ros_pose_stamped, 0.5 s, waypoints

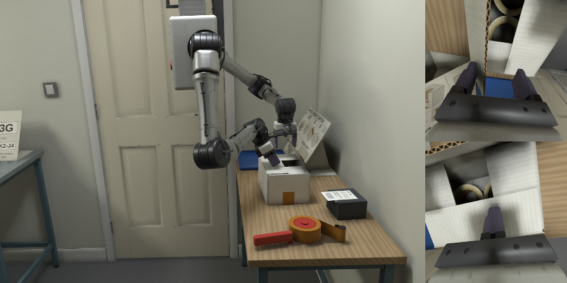R 316 -125 159, 50 -4 -86, -8 -100 0, 0. L 386 -6 200, 1 0 -100, -100 8 -1, 70. Base. Camera -1 -1539 680, 4 96 -28, 100 -5 -4
right_pose: {position: {x: 0.3165, y: -0.1248, z: 0.1594}, orientation: {x: 0.965, y: -0.039, z: 0.260, w: 0.009}}
right_gripper: {position: 0.0000}
left_pose: {position: {x: 0.3864, y: -0.0058, z: 0.1997}, orientation: {x: -0.677, y: 0.736, z: -0.004, w: 0.003}}
left_gripper: {position: 0.0697}
base: {forward: 0.0000, left: 0.0000, turn_left: 0.000}

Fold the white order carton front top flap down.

right_pose: {position: {x: 0.3152, y: -0.1259, z: 0.1545}, orientation: {x: 0.965, y: -0.039, z: 0.258, w: 0.012}}
left_pose: {position: {x: 0.3670, y: -0.0043, z: 0.1609}, orientation: {x: -0.677, y: 0.736, z: 0.000, w: 0.001}}
left_gripper: {position: 0.0695}
